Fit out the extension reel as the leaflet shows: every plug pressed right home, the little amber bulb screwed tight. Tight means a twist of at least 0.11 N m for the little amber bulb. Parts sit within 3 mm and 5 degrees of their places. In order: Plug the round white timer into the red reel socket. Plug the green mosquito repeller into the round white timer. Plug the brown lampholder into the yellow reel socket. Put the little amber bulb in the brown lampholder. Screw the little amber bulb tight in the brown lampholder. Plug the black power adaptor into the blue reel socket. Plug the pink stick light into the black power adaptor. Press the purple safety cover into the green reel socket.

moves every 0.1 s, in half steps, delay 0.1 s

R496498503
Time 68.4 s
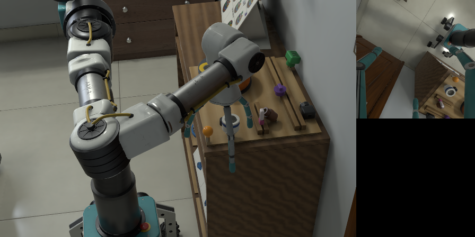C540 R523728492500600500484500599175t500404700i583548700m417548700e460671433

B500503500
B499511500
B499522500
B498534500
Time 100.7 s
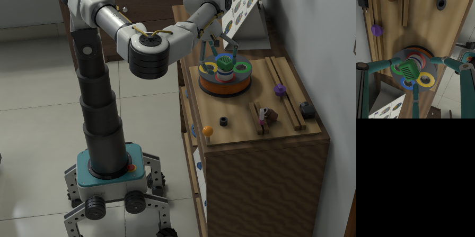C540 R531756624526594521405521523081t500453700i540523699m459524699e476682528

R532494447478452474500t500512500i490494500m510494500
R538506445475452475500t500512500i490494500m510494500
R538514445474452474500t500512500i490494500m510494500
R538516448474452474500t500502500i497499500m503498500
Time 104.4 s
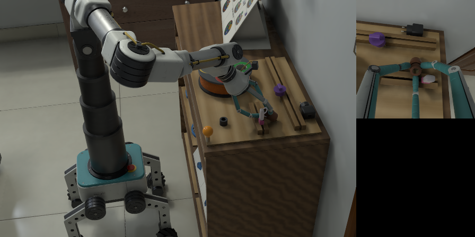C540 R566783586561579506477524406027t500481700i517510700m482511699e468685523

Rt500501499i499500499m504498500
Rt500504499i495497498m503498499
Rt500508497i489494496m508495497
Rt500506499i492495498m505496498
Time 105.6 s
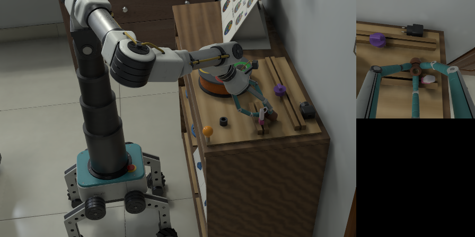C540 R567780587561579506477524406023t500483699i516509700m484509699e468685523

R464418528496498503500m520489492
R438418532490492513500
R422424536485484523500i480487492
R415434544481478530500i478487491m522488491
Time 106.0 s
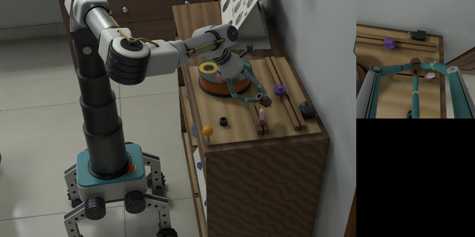C540 R558767592556583504480519404022t500485699i515509700m484509699e465681521

R412440549479476534500t500517494i476485489m524487489
R412446554480474535500t500519493i473484488m527485488
R414448559482474536500t500520493i471483487m528485488e543484522
R417452566482474536500i471484487
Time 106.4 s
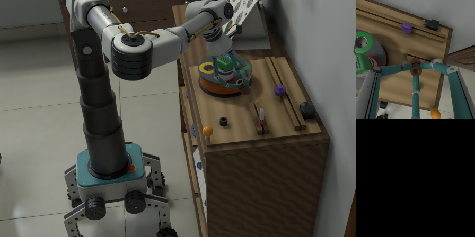C540 R542758600538592501492504400021t500485699i515509699m485509699e470679524

R420456572484472537500
R424462581486472538500
R430468587488472537500
R440474595488472537500
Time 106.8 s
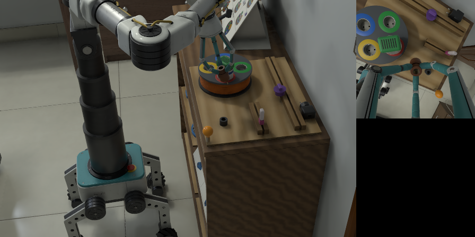C540 R526751615515599497511495401021t500485699i515509699m485509699e484677532

R449482602491472536500t500516494i475486489m524487490e593502584
R461492609493472537500t500513496i479489491m520490492e593506596
R476504613494474536500e590512608
R493520613495480525500e578522606
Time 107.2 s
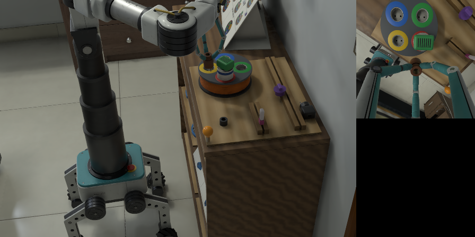C540 R519750631496600494527495404022t500485699i515509699m485510699e501678550

R508536608e562526597
R518546586e541528574
R518552561502500501500e524528550
R513538530t500515495i475488490m523488491
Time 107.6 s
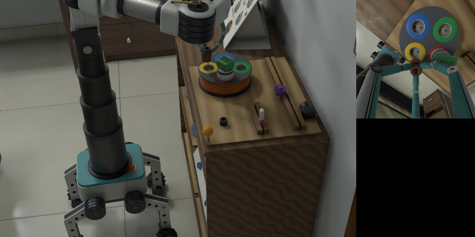C540 R521758646491599492532495405022t500485699i515509699m485510699e510683566

R507518513t500513496i478489491m520490492
R500504504
hold
hold
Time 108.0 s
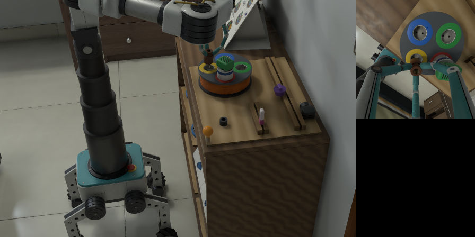C540 R522761648491599493531496405022t500485699i515509699m485510699e511684567

R497500501499500497500
R496504503499500493500
R495508502499500490500
R494510503497500489500
R495510502498500492500
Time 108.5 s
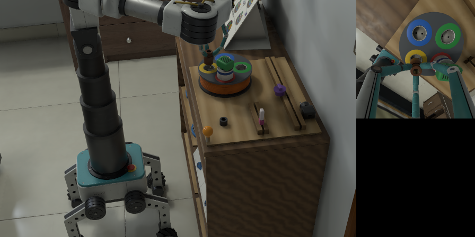C540 R522762648495600492531494405022t500485699i515509699m485510699e511684567

R496510503498500495500
R497512501
R497512501
R497512501
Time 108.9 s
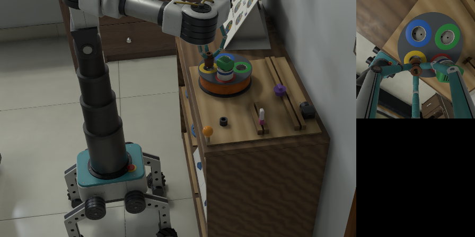C540 R522764648497600491531493405022t500485699i515509699m485510699e511685567

R498512503
R498512503
R498512503i478490491m521490492
R497512501
